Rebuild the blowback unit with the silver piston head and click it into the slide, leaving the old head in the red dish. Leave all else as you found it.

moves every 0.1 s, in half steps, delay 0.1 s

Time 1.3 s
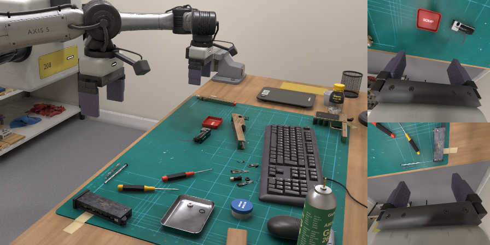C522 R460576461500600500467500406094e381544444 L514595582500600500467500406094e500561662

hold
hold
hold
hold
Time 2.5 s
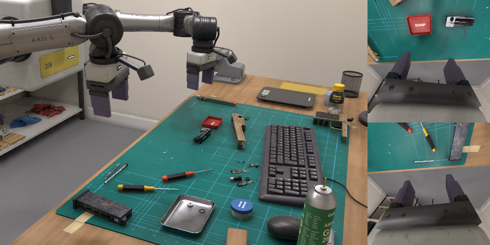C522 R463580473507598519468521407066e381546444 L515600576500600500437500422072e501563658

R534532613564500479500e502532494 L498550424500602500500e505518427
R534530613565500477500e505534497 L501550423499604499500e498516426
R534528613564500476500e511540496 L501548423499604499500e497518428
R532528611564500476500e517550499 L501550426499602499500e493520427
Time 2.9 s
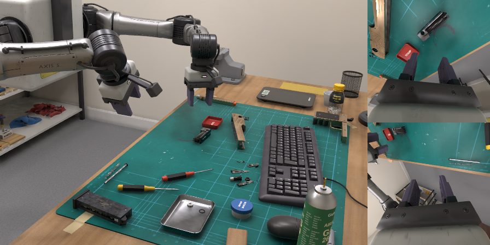C522 R470586495520578559474562426045e382552443 L515610561500600500401500483048e501567643

R532528611565500477500 L500546431500596500500
R532526609565500477500 L501536445499574499500
R534526607565502477500 L501522463499550499500
R531524604562502478500 L502512483499526499500
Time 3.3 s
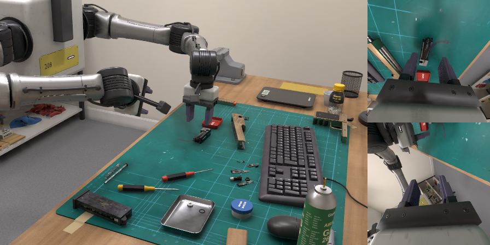C522 R476592517529542586487591460045e388564444 L515618548500600500409500542048e499571629

R529524597558502479500
R523518574546500484500
R516512549532500488500
R507506522517500493500
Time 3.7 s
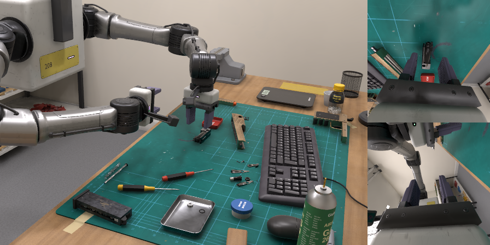C522 R482596535532505595498600495045e396585448 L515619547500600500413500549048e499572627

R502502507
R500500500
hold
hold
hold
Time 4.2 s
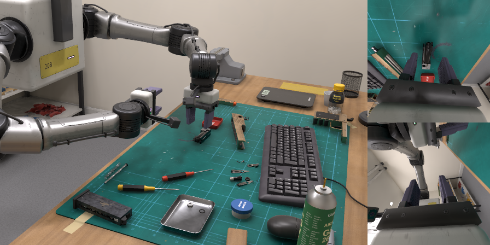C522 R482596537532500595500600500045e397591450 L515619546500600499412500548048e499572627

L500520500500494500500
L503538500501490501500
L503550500501492501500
L501546499500496500500
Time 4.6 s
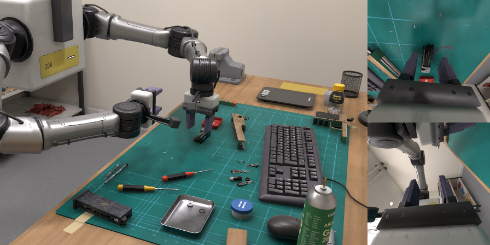C522 R482596537532500595500600500045e397591450 L515624546499600500410499544048e498574626

L501542499
L500532500
L500518500
L500506500
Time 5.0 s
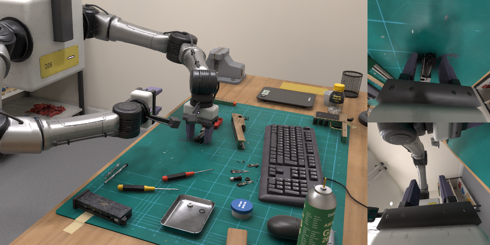C522 R482596537532500595500600500045e397591450 L515632546499600500410499543048e498579626

hold
L500500500501498499468
hold
L499500499500500500500
hold
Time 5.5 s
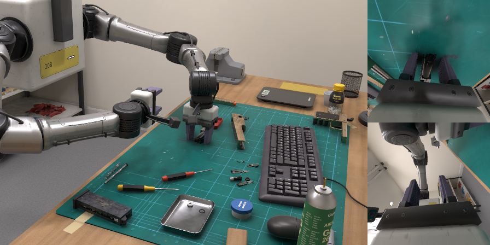C522 R482596537532500595500600500045e397591450 L515632546500600501410500543048e498579626

hold
hold
hold
hold
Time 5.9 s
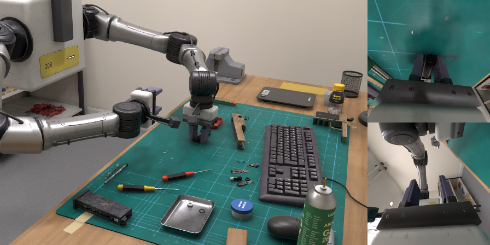C522 R482596537532500595500600500045e397591450 L515632546500600500410500543024e498579626

hold
hold
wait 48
L500480500
L500456500500498500500
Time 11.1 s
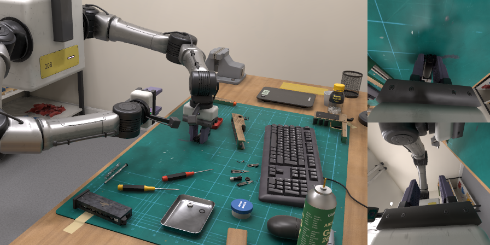C522 R482596537532500595500600500045e397591450 L515632546500600500410500543023e498579626

L494432500500486500500e506458508
L487424502500468500500
L478428504500438500500
L471442506500414500500
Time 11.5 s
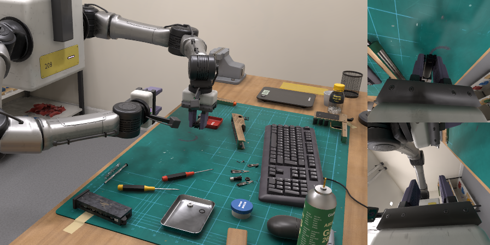C522 R482596537532500595500600500045e397591450 L513619546500600500404500529023e499573627

L463452505500400500500
L461454505501398501500e502476510
Re499506501 L462452507501398501500
L463452505500398500500
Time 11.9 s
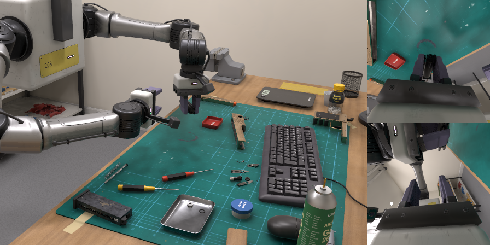C522 R482596537532500595500600500045e397591450 L506608548500600500408500461023e499568629

L462458507500400500500e502482507
L465454506500406500500e502476504
L475466504501426501500e500482503
L485478502501450501500e500490500
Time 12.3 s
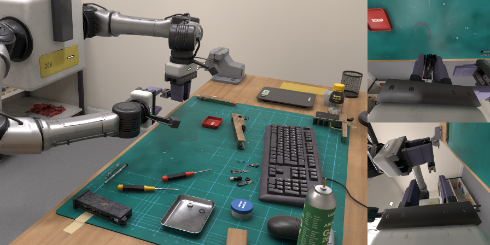C522 R482596537532500595500600500045e397591451 L499600549500600500453500412023e500564630

L492490501500476500500e500492500
hold
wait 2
L500498500
hold
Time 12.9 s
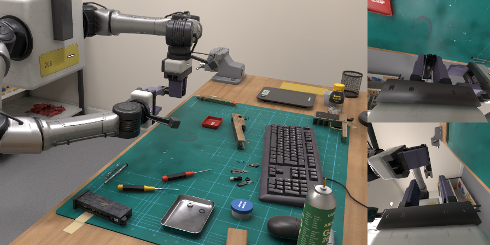C522 R482596537532500595500600500045e397591451 L497598549500600500467500406023e500562630

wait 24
R505500518500502500500e510516506
R511498536503502500500e519530514
R516498549503502500500e530532521
R517496550e533526523
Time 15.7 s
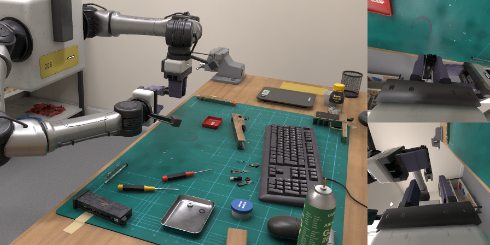C522 R483596541533499594500600501045e399594452 L497598549500600500467500406023e500563630

R516498546e530526524
R514498539e527526524
R512500535e522522520
R512500529e519518517
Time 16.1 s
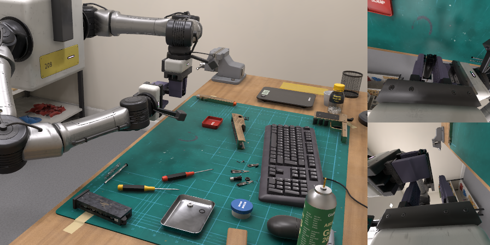C522 R487596550533499594500600501045e405599457 L497598549500600500467500406023e500563630

R507500517
R502500507
hold
R500500500501500499464
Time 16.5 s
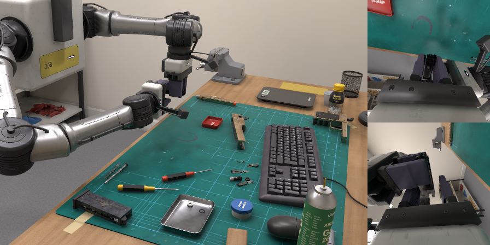C522 R488596553534499594500600501045e408602459 L497598549500600500467500406023e500563630

hold
R500500500
hold
hold
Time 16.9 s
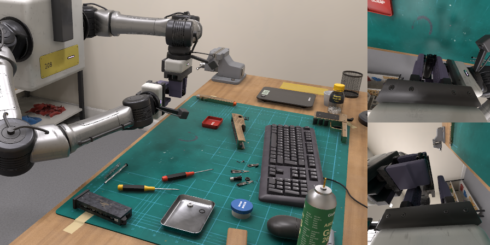C522 R488596553534498594501600502035e408602460 L497598549500600500467500406023e500563630

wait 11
L500500500500500500517
hold
hold
hold
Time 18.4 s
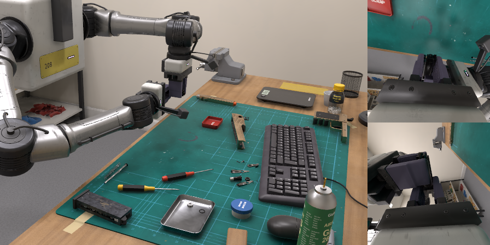C522 R488596553534498594501600502021e408602459 L497598549500600500467500406023e500563630

hold
hold
hold
hold
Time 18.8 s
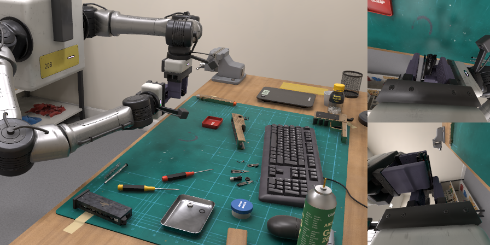C522 R488596553534498594501600502021e408602459 L497598549500600500467500406040e500563630

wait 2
L500492500
L500474500
L502456507500494503496
L506448529498484509500
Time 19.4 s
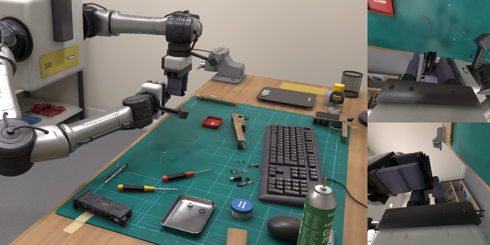C522 R488596553534498594501600502021e408602459 L497594549500600500467500406040e500562630

R502502504494496498500 L511460557497470513500
R504510517483486493500e523494510 L515490583494456519500e508508590
R508520534466474484500e551478518 L517520595493448523500
R513532549446458474500e584450529 L519530602493446526500
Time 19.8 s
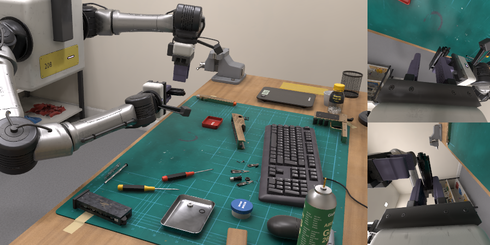C522 R488597555528505596504600494021e410601460 L499589562490599496491495401036e501560640

R516538557430448468500 L519532602493446526500
R519542557424442465500 L519530599493446526500
R520544555423442464500 L519530599493446526500
R520546555423440464500 L519532599494446524500
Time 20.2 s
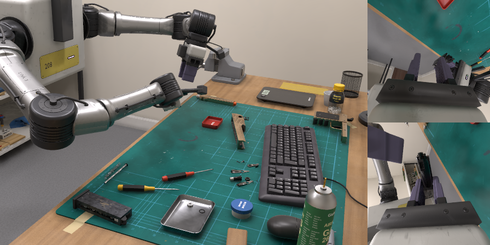C522 R491605566498547588536583457021e429589468 L503595582476596484530492405036e499568665

R523542552421442462500e601408603 L520532601494444524500
R524540551421442462500e592406616 L520532601493444526500
R527538548423442464500e579410625 L518536588486444528500
R526538547424442465500 L511554560474444533500e439532593
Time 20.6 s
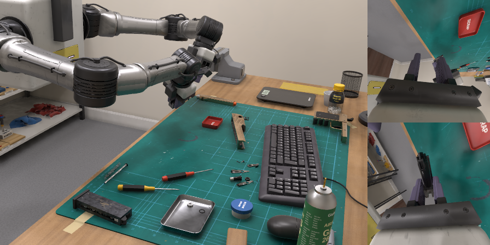C522 R496614577488588546574539446021e450571488 L507602603469589468566496425036e491574688

R524536540433448467500 L502570525460444537500
R519534530450462475500 L495580488446448537500
R512538516469476486500 L492576466445456532500
R505542507487490494500 L492558466458468524500
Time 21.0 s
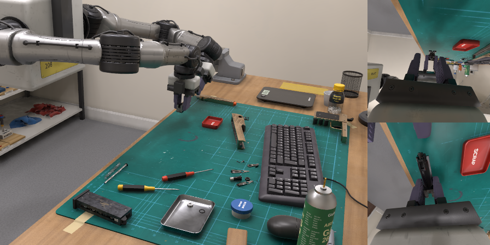C522 R501622585499600503593502464021e460559513 L507616606467566432590499456036e478582705

R502546504 L497536479471478515500
R500542503 L501516490
R501532501
R500516500
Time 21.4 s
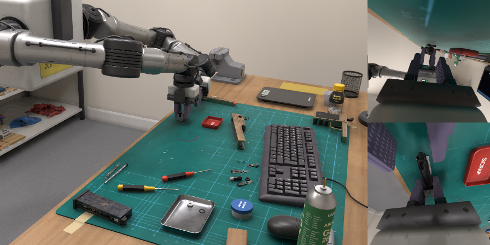C522 R501630585500600500594500467021e461563517 L507622603472550418595501468036e473591707

R500504500
hold
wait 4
L496508486
L493516472
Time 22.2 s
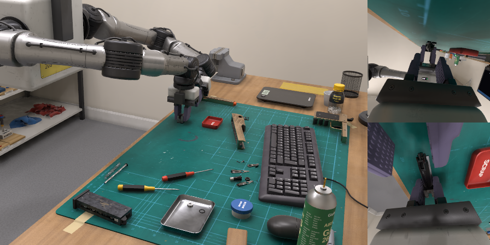C522 R501631585500600500594500467021e461565517 L507622602472550418595500468036e474591707

L489520464
L489520467
L488518471
L491514476
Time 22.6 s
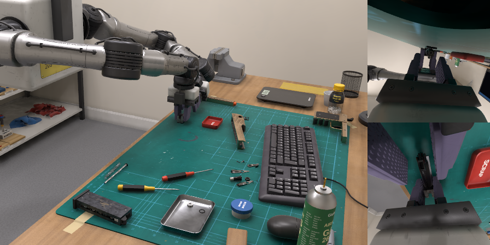C522 R502631585500600500594500467021e461565517 L505626596472550418595500468036e476594703

L493508486
hold
hold
L500500500500500500471
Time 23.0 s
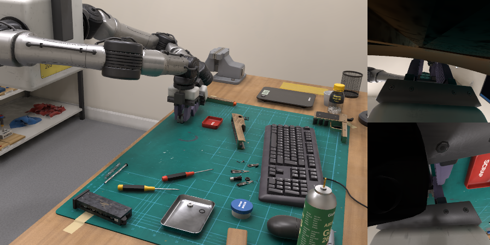C522 R502631585500600500594500467021e461565517 L504628593472550418595500468036e477595701

hold
hold
hold
hold
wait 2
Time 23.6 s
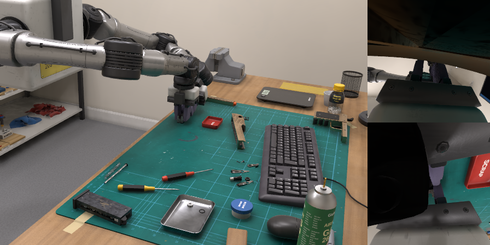C522 R502631585500600500594500467021e461565517 L504628593472550418595500468018e477595701

hold
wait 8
L504500511
L507500522
L510500531
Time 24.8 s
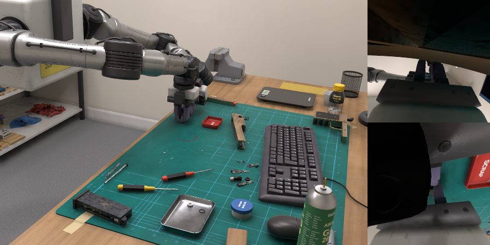C522 R501631585500600500594500467021e461565517 L504628593472550418595500468016e476595702

L511500533
L511500533
L510500531
L510500528
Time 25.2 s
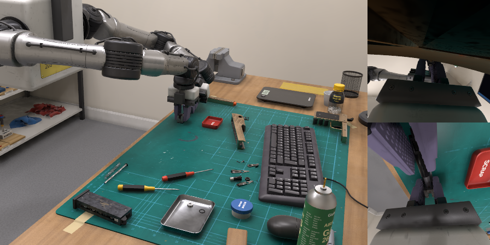C522 R501631585500600500594500467021e461565517 L506628600472550418595500468016e474594705

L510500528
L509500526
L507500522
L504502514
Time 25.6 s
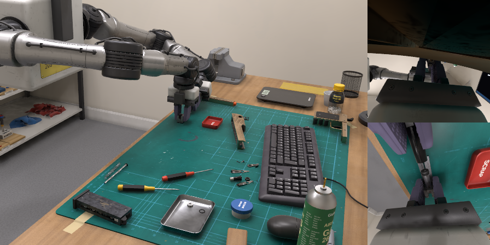C522 R501631585500600500594500467021e461565517 L508627605472550418595500468016e472593708

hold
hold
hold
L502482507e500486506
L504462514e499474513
